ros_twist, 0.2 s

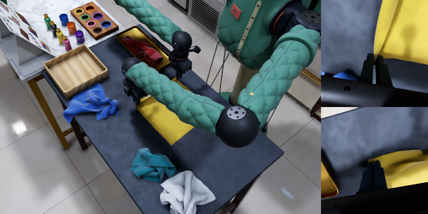R 428 -53 48, 0 1 -100, -12 99 1, 2. L 674 -24 48, -1 0 -100, -11 99 0, 7. Base. Camera 992 712 1104, -30 -50 -81, -86 51 0

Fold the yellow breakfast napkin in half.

right_twist: {linear: {x: 0.005, y: -0.044, z: -0.062}, angular: {x: 0.00, y: 0.00, z: 0.00}}
right_gripper: {position: 0.003}
left_twist: {linear: {x: 0.005, y: -0.045, z: -0.061}, angular: {x: 0.00, y: 0.00, z: 0.00}}
left_gripper: {position: 0.006}
cmd_vel: {linear: {x: 0.000, y: 0.000}, angular: {z: 0.00}}
